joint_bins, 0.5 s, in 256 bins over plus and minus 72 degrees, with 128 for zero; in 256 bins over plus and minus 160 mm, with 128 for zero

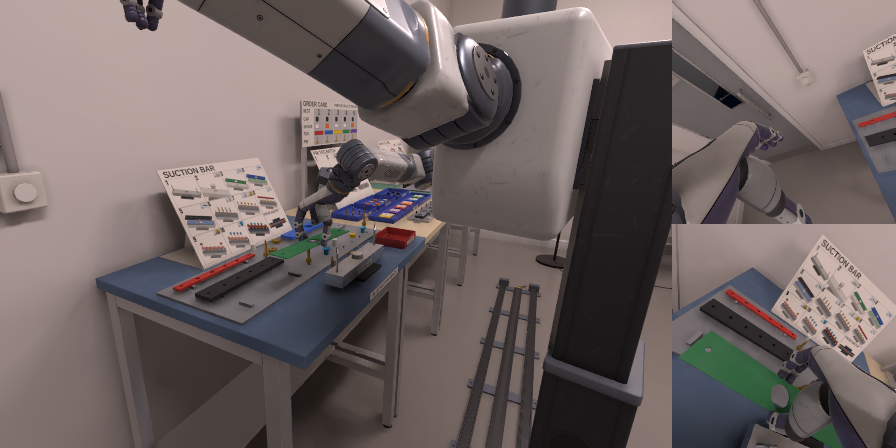R joints 59 22 -81 118 27 -93 80, 463 16 975, 0 3 -100, 99 12 0, 44, tips 15 18 124, 24 77 125, 7 77 125, -10 42 56, -22 42 51. L joints 157 73 -101 122 98 -115 70, 354 354 1378, 0 0 -100, -88 -48 0, 96, tips 15 12 123, 21 -106 124, 4 -106 125, -13 -107 122, -28 -104 102. Torso joints 783. Base. Camera -115 624 1257, 62 -74 -28, -77 -64 1

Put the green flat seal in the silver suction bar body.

133 163 139 154 146 134 115 77 128 128 128 128 128 128 128 128 128 128 128 128 128 128 128 128 128 128 128 128 128 128 255 128 128 128 128 128 128 128 128 128 128 128 128 128 128 128 128 128 128 128
